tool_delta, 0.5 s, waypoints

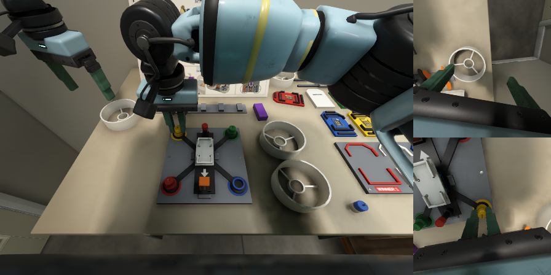R -74 282 254, 0 100 1, -100 0 0, 16. L -290 217 322, 0 100 0, -94 0 34, 110. Base. Head 0 52. Camera 317, 0 79 62, 100 0 0

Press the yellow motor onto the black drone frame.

R500500499500500500484 L500500499
